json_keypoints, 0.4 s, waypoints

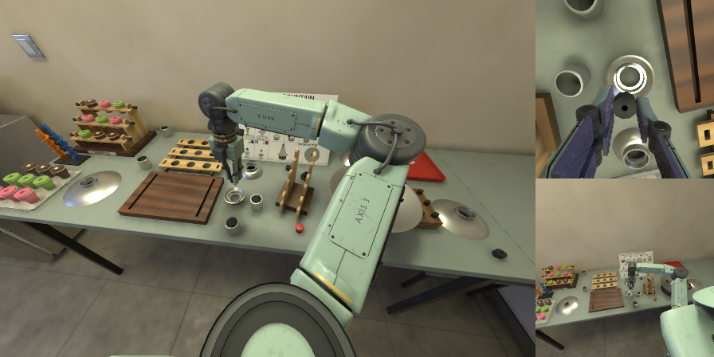R 645 177 133, 0 0 -100, 29 96 0, 23. Base. Camera 236 9 549, 70 9 -71, 12 -99 0
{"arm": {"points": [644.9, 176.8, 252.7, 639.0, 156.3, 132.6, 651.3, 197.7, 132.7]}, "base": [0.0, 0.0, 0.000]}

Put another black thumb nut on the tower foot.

{"arm": {"points": [645.0, 177.3, 252.5, 640.2, 160.5, 132.5, 650.2, 194.1, 132.5]}, "base": [-23.5, -56.1, 0.000]}
